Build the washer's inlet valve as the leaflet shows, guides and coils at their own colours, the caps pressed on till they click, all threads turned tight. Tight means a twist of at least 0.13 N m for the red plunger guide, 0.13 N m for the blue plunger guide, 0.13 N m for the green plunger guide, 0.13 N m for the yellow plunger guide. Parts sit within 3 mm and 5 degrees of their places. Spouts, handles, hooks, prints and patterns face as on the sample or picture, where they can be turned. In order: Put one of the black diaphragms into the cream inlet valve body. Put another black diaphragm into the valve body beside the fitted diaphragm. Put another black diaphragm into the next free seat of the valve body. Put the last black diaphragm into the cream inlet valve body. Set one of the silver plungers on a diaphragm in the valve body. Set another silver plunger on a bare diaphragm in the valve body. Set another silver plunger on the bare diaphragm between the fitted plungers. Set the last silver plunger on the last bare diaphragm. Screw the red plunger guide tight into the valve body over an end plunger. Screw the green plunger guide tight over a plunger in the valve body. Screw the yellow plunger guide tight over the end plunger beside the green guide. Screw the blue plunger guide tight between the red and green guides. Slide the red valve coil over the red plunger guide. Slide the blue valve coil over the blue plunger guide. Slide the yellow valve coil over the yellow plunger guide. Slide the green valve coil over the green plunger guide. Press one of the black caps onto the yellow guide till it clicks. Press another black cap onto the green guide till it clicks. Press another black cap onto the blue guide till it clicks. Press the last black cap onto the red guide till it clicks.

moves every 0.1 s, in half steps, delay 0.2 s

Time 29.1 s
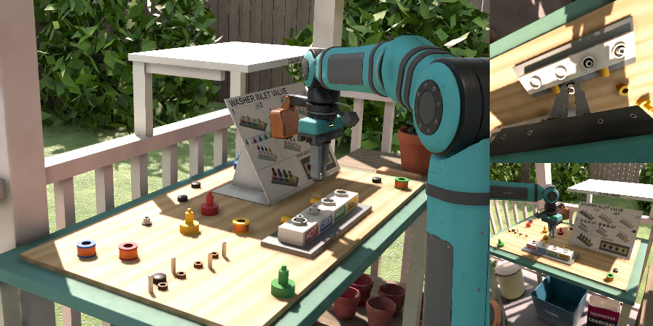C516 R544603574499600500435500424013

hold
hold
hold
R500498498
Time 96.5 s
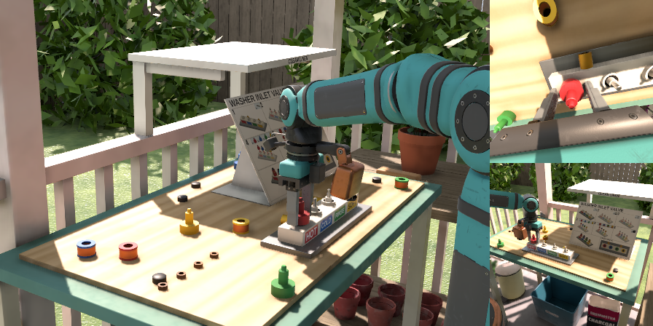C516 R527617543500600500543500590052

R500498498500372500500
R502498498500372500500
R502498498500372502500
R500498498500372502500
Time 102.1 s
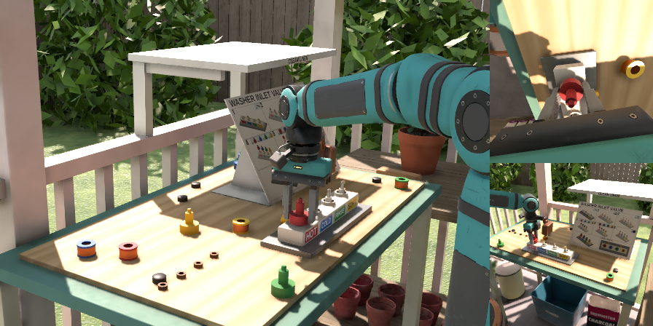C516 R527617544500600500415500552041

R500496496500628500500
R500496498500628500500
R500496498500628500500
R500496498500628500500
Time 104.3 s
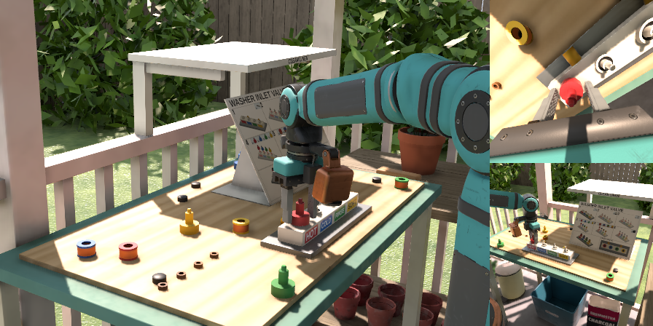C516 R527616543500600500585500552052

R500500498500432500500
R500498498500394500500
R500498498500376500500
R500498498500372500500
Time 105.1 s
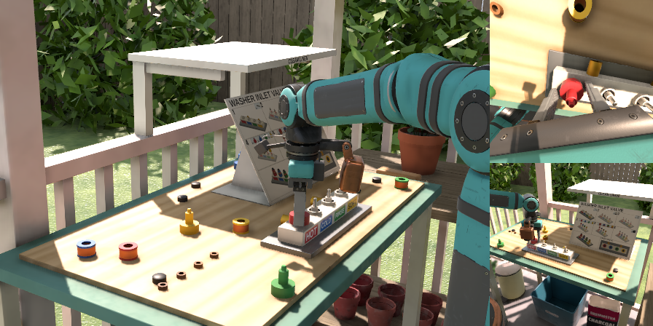C516 R527617543500600499492501600052

R500498498500372500500
R500498498500372500500
R500498498502372500500
R502496498502372502500
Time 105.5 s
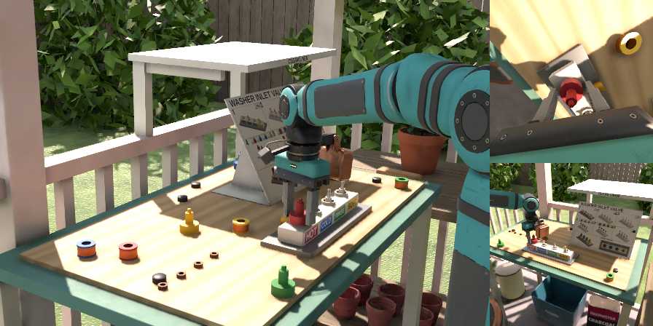C516 R527617543500600500421500561052

R502496498500372502500
R502498498500372500500
R500498498500372500500
R500498498500372500500
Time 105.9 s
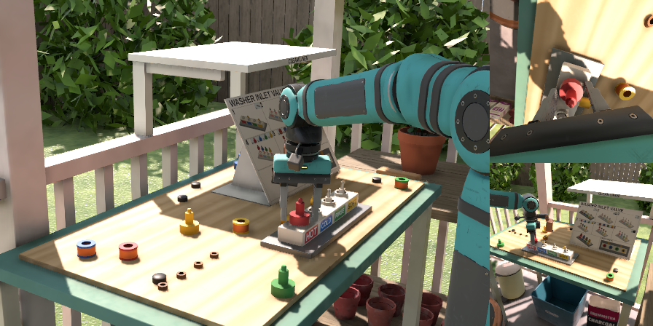C516 R527616543500600500402500482052

R500498498500372502500
R500498498500372502500
R500498498500372502500
R500498498500372500500
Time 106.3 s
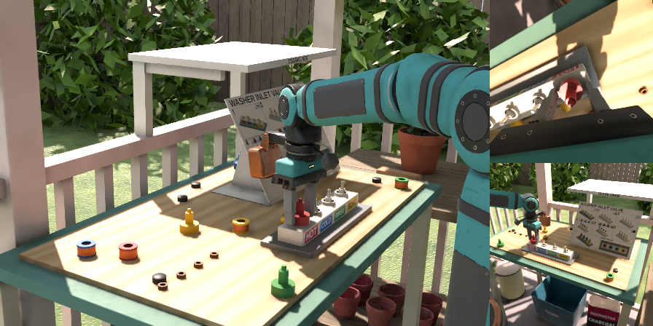C516 R527617543500600500439500421052

R500498498500372500500
R500498498500372500500
R502498498500372500500
R502498500500372500500
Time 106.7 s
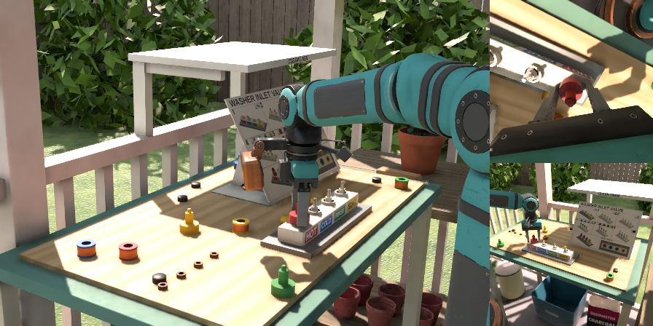C516 R527617543500600500528500404052

R500498500500372500500
R500496498500372500500
R500496498500372500500
R500498498500396500500
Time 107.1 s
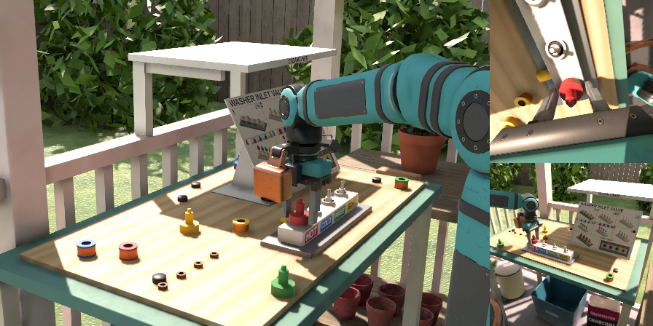C516 R527617543500600500590500457052

R500498498500440500500
hold
hold
hold
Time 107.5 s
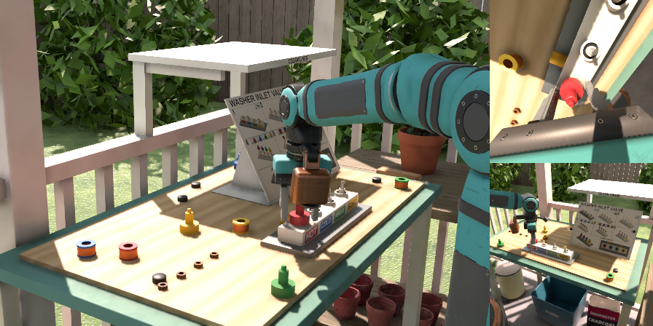C516 R527617543500600500599500513052

R500498498500502500487
hold
hold
hold
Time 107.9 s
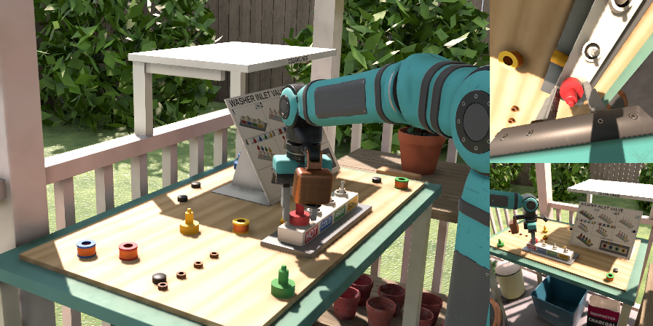C516 R527617543500600500599500513041

R500498498500500500497
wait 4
R500500498
hold
hold
R500500498500546500500
R498500498500592500500
R500500498500624500500
R500500498500628500500
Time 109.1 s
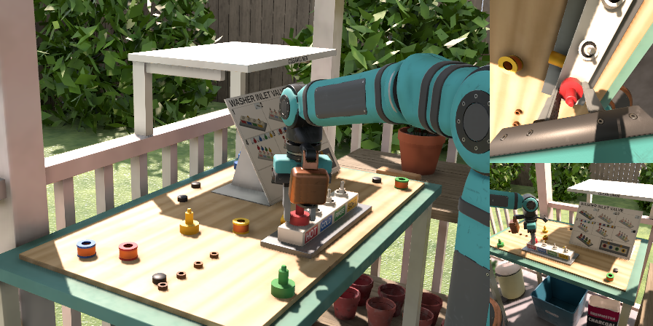C516 R527617543500600500600500496040

R500500498500630500500
R500500498500630500500
R500500498500630500500
R500500498500628500500
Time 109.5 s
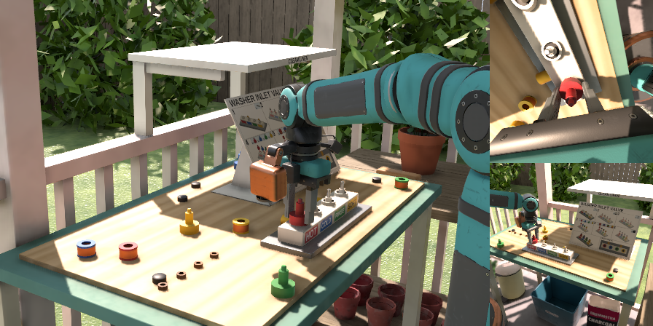C516 R527617543500600500565500424040

R500500498500628500500
R502500496500628500500
R502500496500628500500
R502500496500628500500
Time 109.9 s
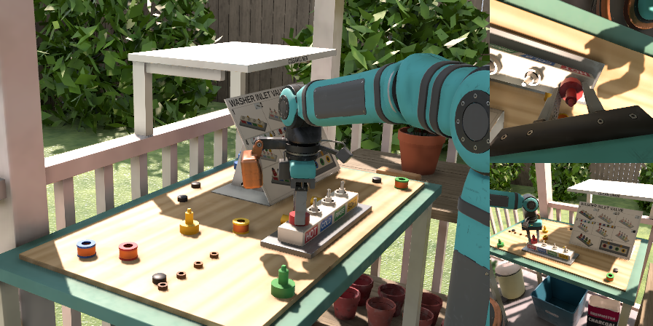C516 R527617544500600500487500401040

R500500496498630500500
R500500496498630500500
R500500496500628500500
R500500494500628500500
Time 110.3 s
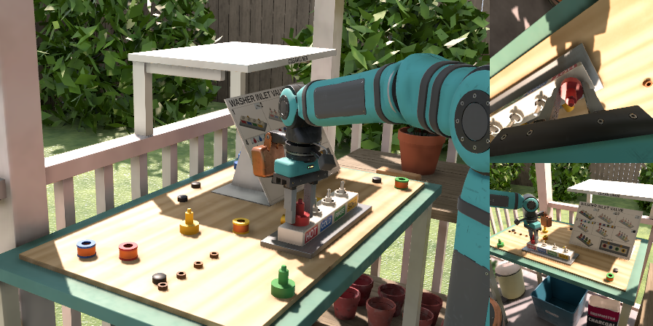C516 R527617544500600500417500444040

R500500494500628500500
R500500494498630500500
R498500494498628500500
R498500494500628500500
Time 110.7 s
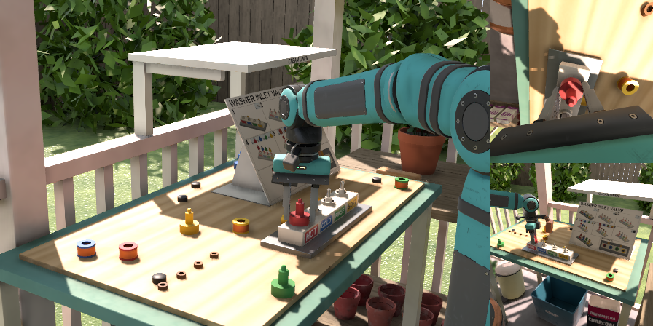C516 R527617544500600500406500534040

R498500496500628500500
R498500496500630500500
R498500496498628502500
R498500496500628502500
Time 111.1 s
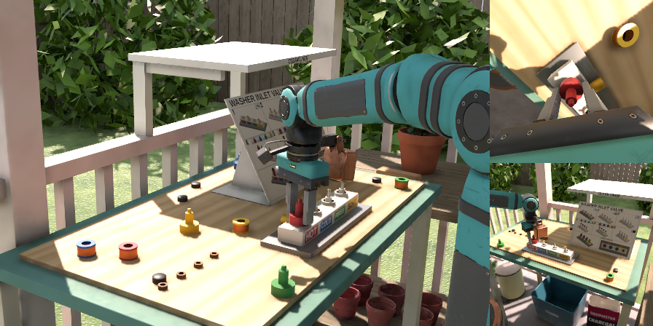C516 R527617544500600500452500588040

R498500496500628500500
R498500496500630500500
R498500498498628500500
R498500498500620502500
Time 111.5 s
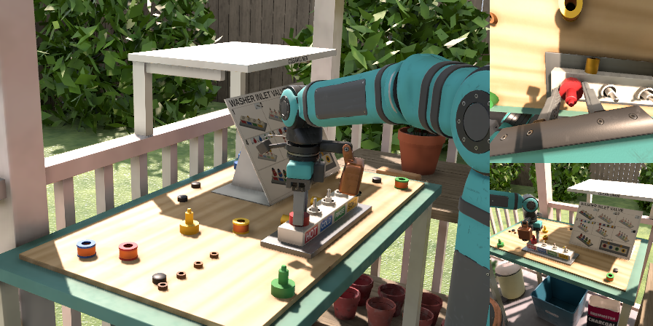C516 R527617543500600500543499590040

R498500498500582500500
R498500498500540500500
hold
hold
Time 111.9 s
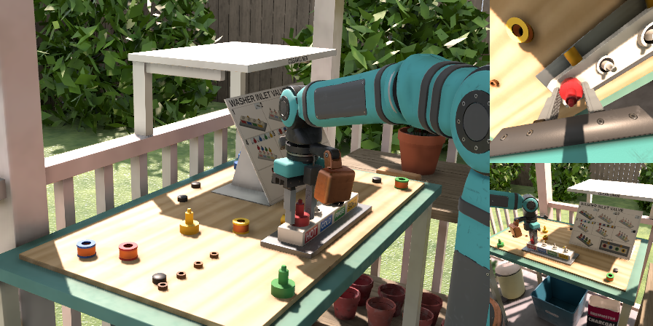C516 R527617543501600500585500552040

hold
R498500498500498502512
hold
hold
hold
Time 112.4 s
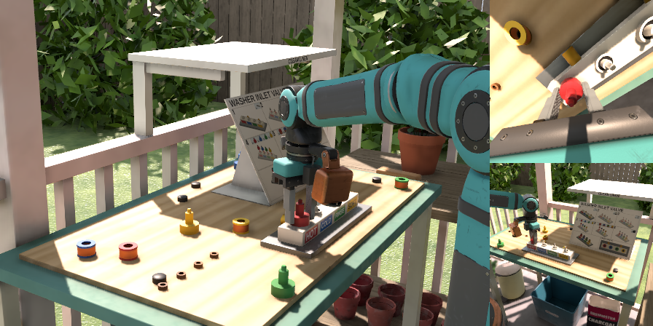C516 R527617543500600500586500552042

R500496498500474500500
R500496498500430500500
R500498498500392500500
R502498498500376500500
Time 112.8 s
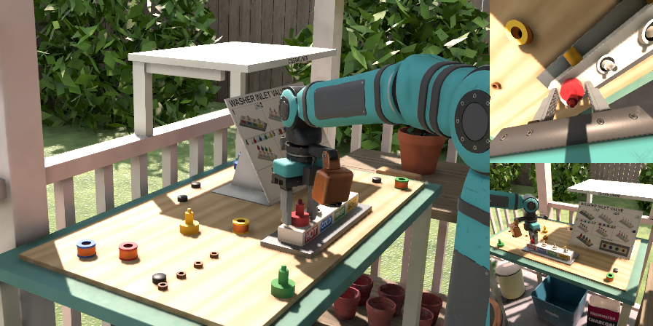C516 R527617543500600500580500560052

R502498498502372500500
R500498498502372500500
R500498498500372500500
R500498498500372500500
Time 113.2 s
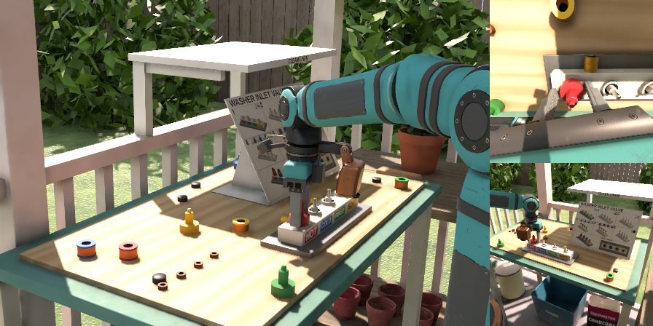C516 R527617543500600500523500597052

R500498498500372500500
R500498498502372502500
R500498498500372502500
R502498498500372500500
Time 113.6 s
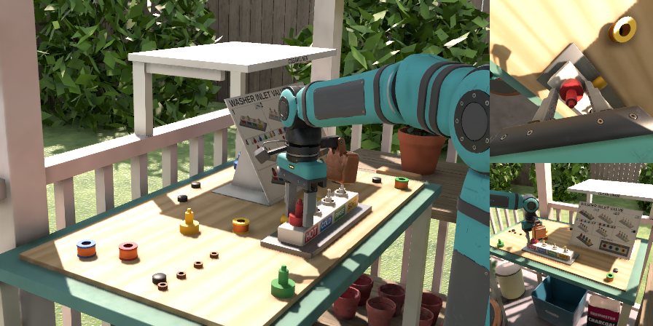C516 R527617543500600500443501582052

R500498498500372500500
R500496498502372502500
R500496498500372502500
R502498498500372500500
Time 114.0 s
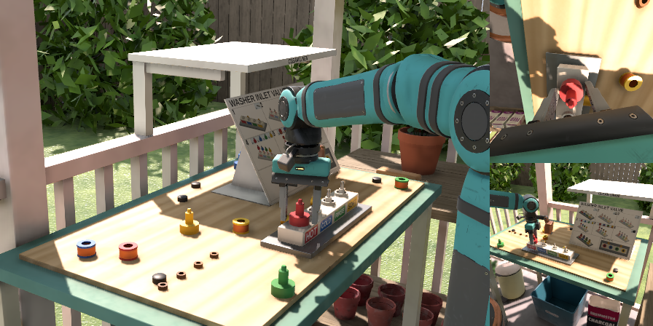C516 R527617543500600500401501513052

R500498498500372500500
R500498498500372502500
R500498498500396502500
R502498500500440500500
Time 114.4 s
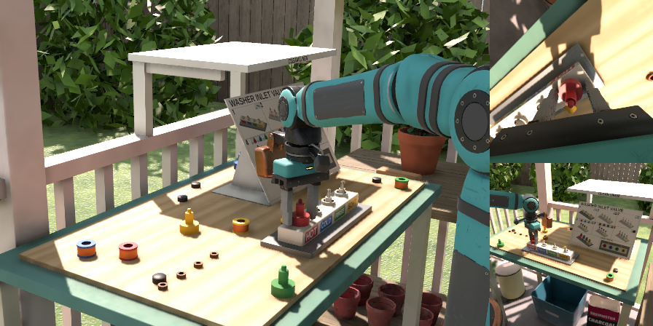C516 R527617543501600500424500435052

hold
hold
R500498498
R500498498500502502487
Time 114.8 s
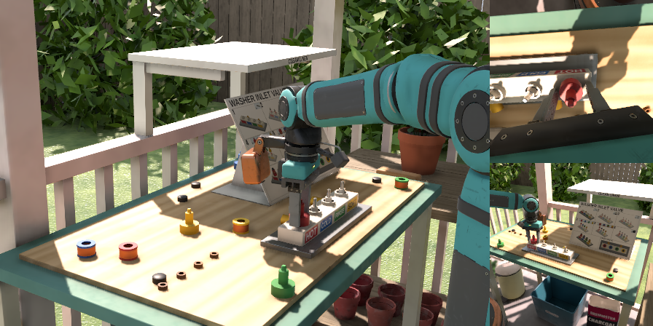C516 R527617543500600500462500407052

hold
R500498498500500500500
R500498496500500500497
hold
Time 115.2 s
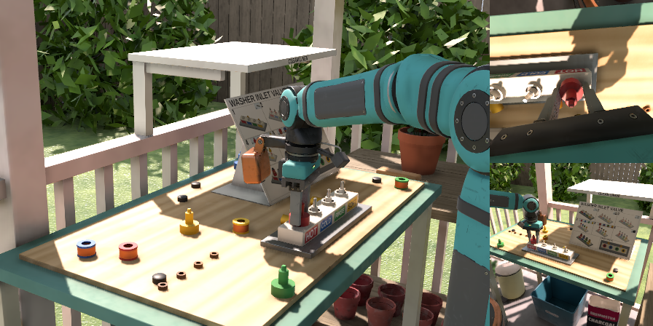C516 R527617544500600500462500408040

R500498496500500500500
R500498496500500500496
R500498496500500500508
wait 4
R500498496500546500500
R500498496500592500500
R500498496500624500500
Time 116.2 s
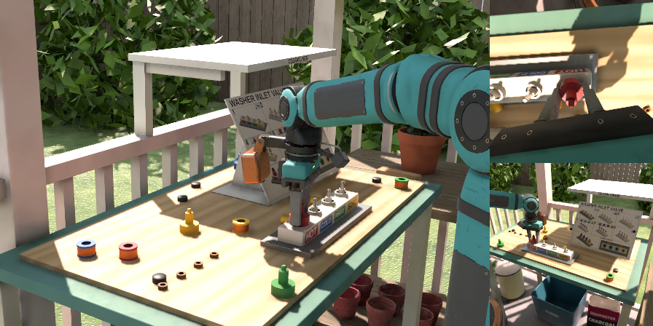C516 R527617544500600500455500411040

R500498496500628498500
R500498496500630498500
R500498496500622498500
R500498496500584498500
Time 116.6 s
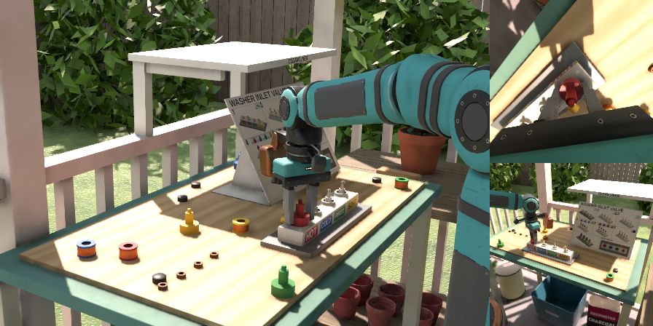C516 R527617544500600500408500461040

hold
hold
hold
R500498496500548500500
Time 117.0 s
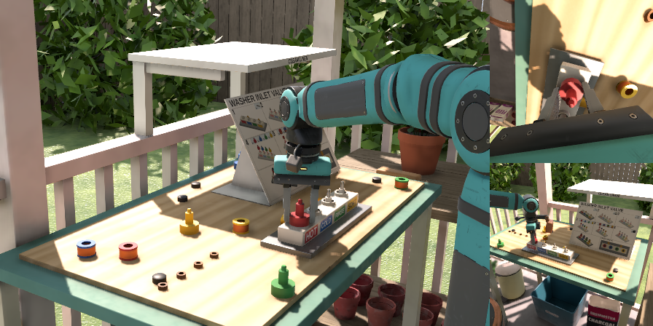C516 R527617544500600500400500507040

R500498496500594500500
R500498496498624498500
R498498496498628498500
R498498496498630500500
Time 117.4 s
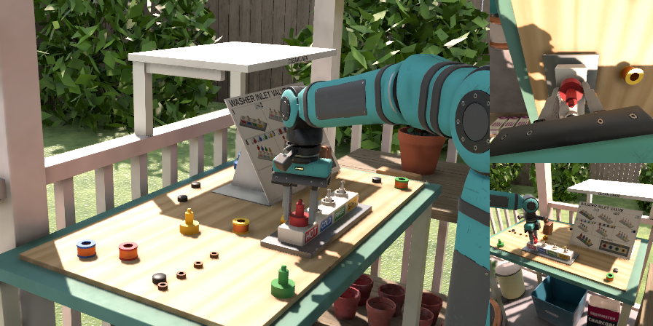C516 R527617544499600500410499543040

R500498498500624500500
R500498498500588500500
hold
R500498498500514500500
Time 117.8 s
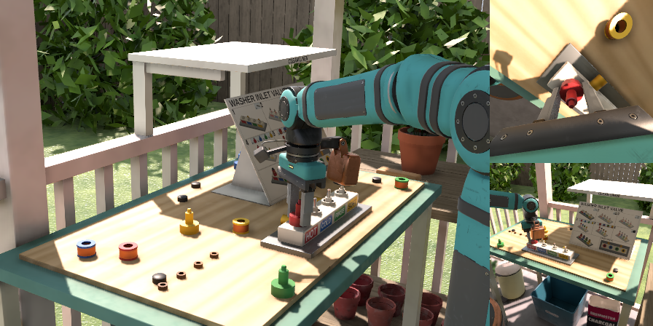C516 R527617543500600500466500594041

hold
hold
R502498498500504500511
hold
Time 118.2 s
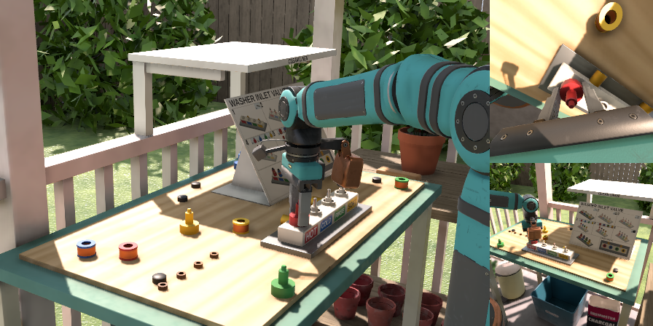C516 R527617543500600500475500597041

hold
hold
hold
hold
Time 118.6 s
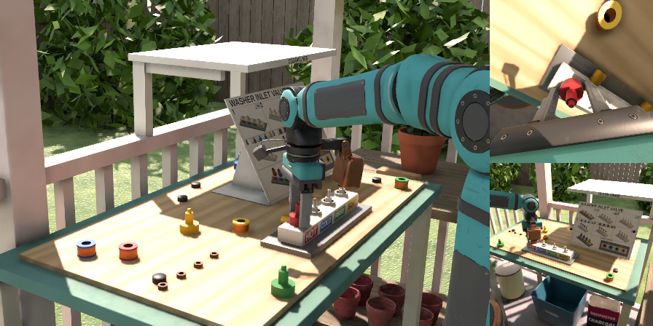C516 R527617543500600500476500597052

R500480498
R500458496
R499426492500494500500
R497408482500486500507
R493406461500466500500
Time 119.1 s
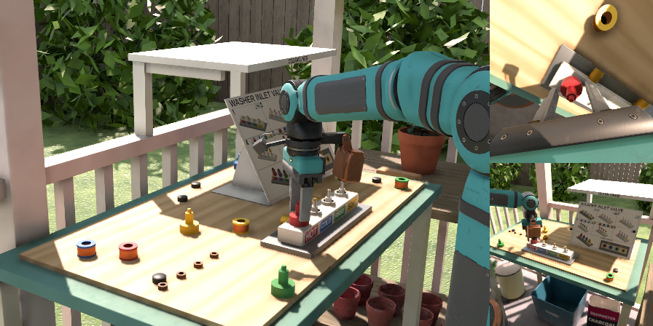C516 R527613543500600500476500597052

R487420437500444500500
R483450416500424500500
R480478404500414500500
R480498400500410500500
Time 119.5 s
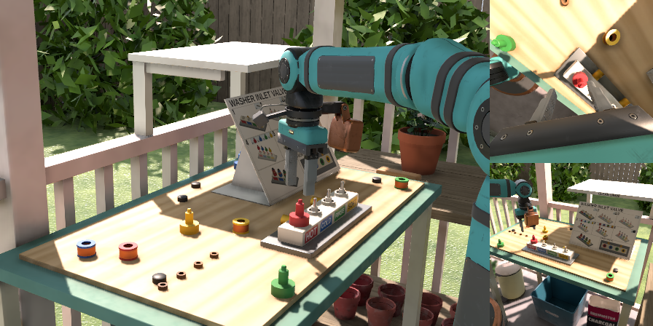C516 R525597535500600500452500588059

R480508398500408500500
R480512398498408502500
R480516398498408502500
R480524400498410500500
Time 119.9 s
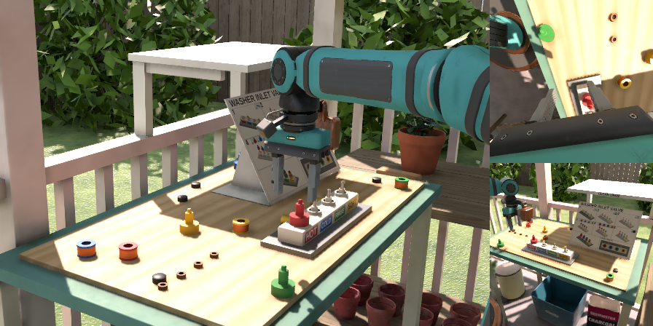C516 R521597517500600501411500546059

R480534402500412500500
R481546408500418502500
R485552418500426502500
R490552445500450502500
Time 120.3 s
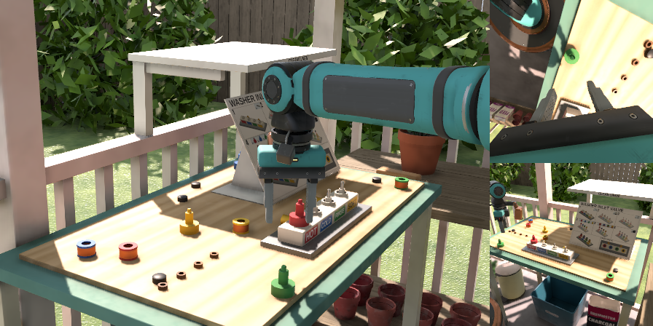C516 R517602498501600500401501489059

R494546469498474500500
R497528490498492502500
hold
hold
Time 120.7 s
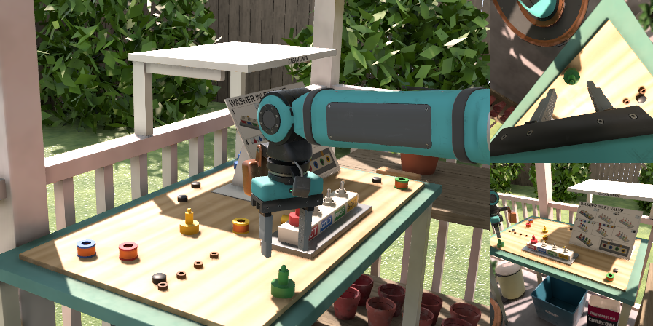C516 R515612489500600500408500460059

R502498498500500500500
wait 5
R500516498
R500536498
R502558498
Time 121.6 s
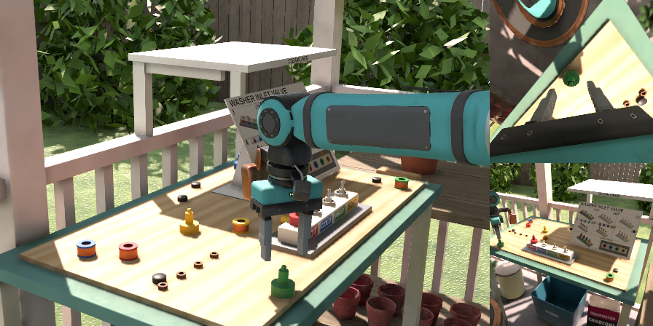C516 R515612489500600500408500460059

R502568500
R502560500
R500544498
R500522498
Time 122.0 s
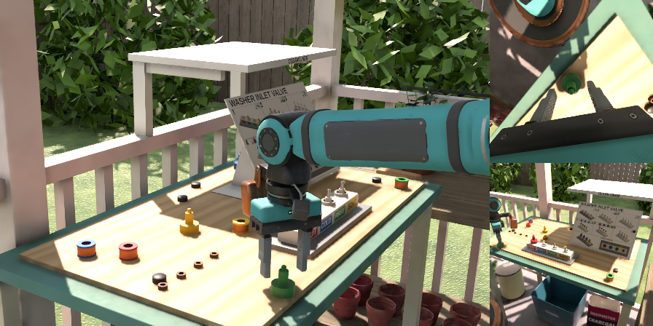C516 R515623489500600500408500460059

R500510498
hold
hold
R502498498502500500480
